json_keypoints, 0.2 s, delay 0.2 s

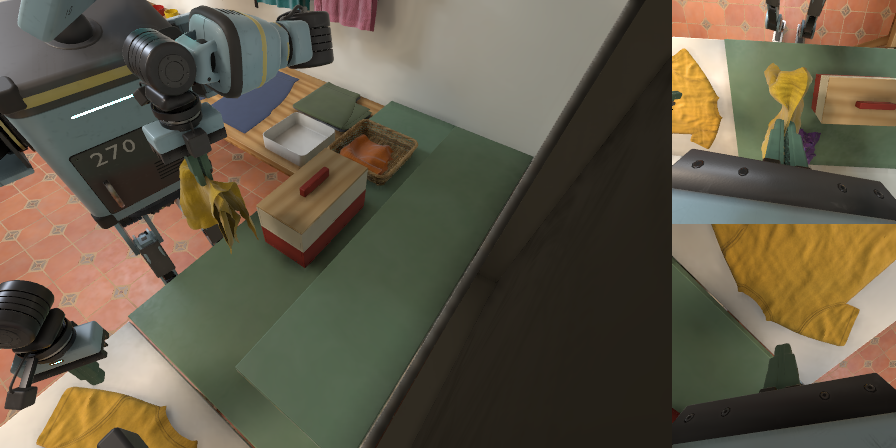R 454 -306 169, 13 -5 -99, -38 -93 -1, 0. L 380 29 391, 0 -1 -100, 3 100 -1, 3. Base. Camera 872 -122 817, -44 45 -78, 70 71 1
{"right": {"points": [438.3, -300.3, 287.9, 457.5, -296.4, 169.1, 450.0, -314.9, 169.0]}, "left": {"points": [380.2, 29.9, 510.7, 380.5, 40.3, 390.6, 379.7, 17.0, 390.8]}, "base": [0.0, 0.0, 0.000]}

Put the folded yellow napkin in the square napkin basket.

{"right": {"points": [438.3, -300.0, 287.9, 457.5, -296.2, 169.1, 450.0, -314.7, 169.0]}, "left": {"points": [381.4, 104.1, 514.6, 383.6, 115.9, 394.6, 378.5, 91.5, 394.7]}, "base": [0.0, -0.1, 0.000]}
